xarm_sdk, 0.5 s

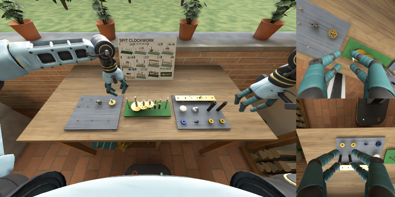R 359 -408 207, 0 0 -100, 0 100 0, 29, tips 19 -22 131, 19 22 131, -19 22 131, -19 -22 131. L 479 155 169, 0 -1 -100, 43 -90 1, 22, tips 19 19 131, 19 -19 131, -19 -18 131, -19 19 131. Base. Head 0 52. Camera 128 -1 551, 61 0 -79, 0 -100 0
right.set_servo_cartesian([358.7, -407.9, 206.9, 179.8, -0.1, -180.0])
right.set_gripper_position(218)
right.move_thumb(18.6, -22.4, 131.2)
right.move_index(18.6, 22.4, 131.3)
right.move_middle(-18.6, 22.4, 131.3)
right.move_ring(-18.6, -22.4, 131.3)
left.set_servo_cartesian([478.7, 155.1, 169.0, 179.6, -0.1, 25.5])
left.set_gripper_position(169)
left.move_thumb(18.6, 19.4, 131.0)
left.move_index(18.6, -19.0, 131.3)
left.move_middle(-18.6, -18.5, 130.7)
left.move_ring(-18.6, 18.9, 130.7)
base.move(0.0, 0.0, 0.0)
head.move(0.0, 52.0)

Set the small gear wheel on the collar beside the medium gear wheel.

right.set_servo_cartesian([358.6, -407.5, 207.0, 180.0, -0.1, -180.0])
right.set_gripper_position(221)
right.move_thumb(18.6, -22.6, 131.3)
right.move_index(18.6, 22.6, 131.4)
right.move_middle(-18.6, 22.6, 131.4)
right.move_ring(-18.6, -22.6, 131.4)
left.set_servo_cartesian([489.0, 227.8, 90.9, 180.2, -0.2, 22.6])
left.set_gripper_position(171)
left.move_thumb(18.6, 19.3, 131.0)
left.move_middle(-18.6, -18.6, 130.6)
left.move_ring(-18.6, 18.3, 130.6)
base.move(-0.1, 0.2, 0.0)
